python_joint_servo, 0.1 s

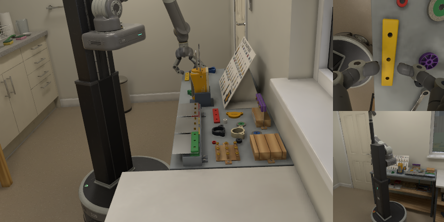R joints -87 62 -9 100 12 22 31, 157 522 799, 3 1 -100, 87 50 4, 30, tips 0 -28 158, 30 124 157, 0 26 161, -30 125 157. Torso joints 897. Base. Camera 1304 -1263 1457, -55 74 -39, 82 56 -10
arm.servo_j([-1.526, 1.076, -0.149, 1.739, 0.215, 0.379, 0.548])
arm.gripper.move(0.030)
arm.move_thumb(0.000, -0.028, 0.158)
arm.move_index(0.030, 0.124, 0.157)
arm.move_middle(0.000, 0.026, 0.161)
arm.move_ring(-0.030, 0.125, 0.157)
torso.move(0.897)
base.move(0.000, 0.000, 0.000)

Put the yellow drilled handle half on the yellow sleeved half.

arm.servo_j([-1.518, 1.122, -0.138, 1.712, 0.226, 0.351, 0.553])
arm.move_thumb(0.000, -0.028, 0.159)
arm.move_middle(0.000, 0.025, 0.161)
arm.move_ring(-0.030, 0.124, 0.157)
